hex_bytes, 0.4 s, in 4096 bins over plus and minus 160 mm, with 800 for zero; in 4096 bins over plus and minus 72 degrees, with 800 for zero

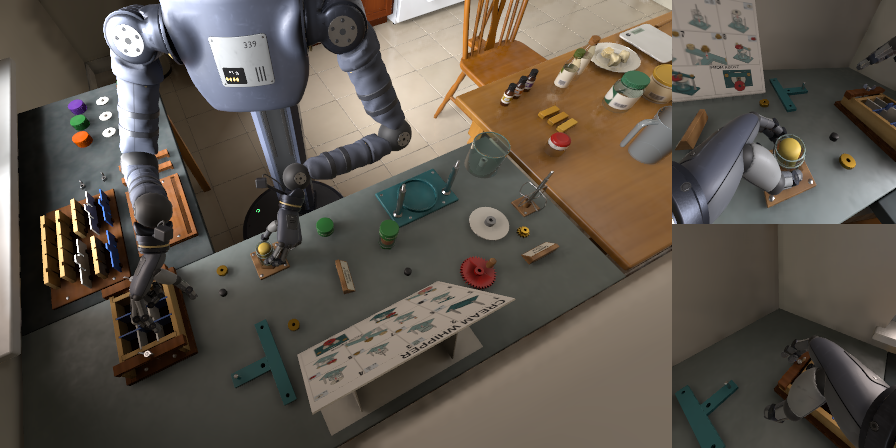R -384 731 217, 41 81 -43, -67 -6 -74, 79, tips 15 0 124, 23 94 126, 6 94 125, -10 41 66, -21 39 60. L -220 845 408, -62 74 -27, -39 1 92, 45, tips 19 -14 124, 24 -74 125, 5 -74 125, -10 -43 56, -22 -42 51. Base. Camera 1655, -3 86 50, 100 4 0

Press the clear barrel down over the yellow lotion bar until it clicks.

8543387E69068456E926A8008008008008008008008008008008008008008008008128017FA8167FF7E54AD7DD8BD7F27FB73F80080873880280281081C7F980F804800800800
